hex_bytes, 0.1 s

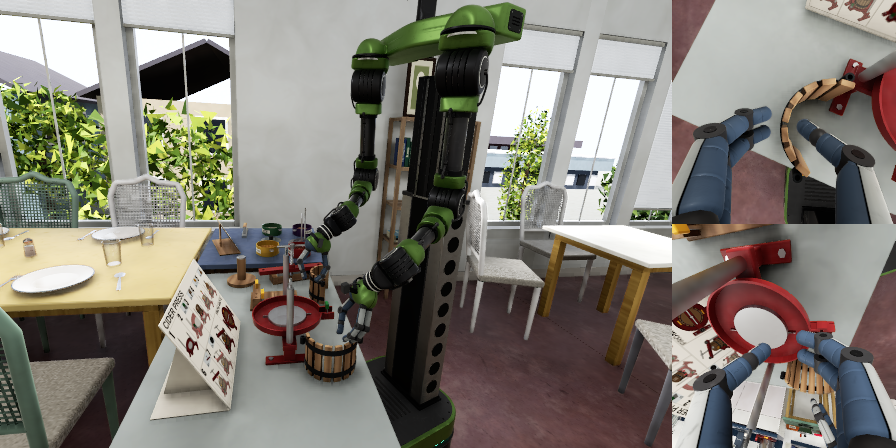R -60 486 1067, -16 91 -38, 96 23 15, 28, tips 0 -23 145, 12 22 147, -12 22 147. L 52 516 784, -39 88 -27, -49 5 87, 28, tips 0 23 145, 12 -22 146, -12 -22 146. Base. Camera 1386, 1 27 96, 100 -5 0

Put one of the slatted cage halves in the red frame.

800800800800800800C758008008008008008008008008007CE8038627F47FD819C65800800800800800800800800800800800800
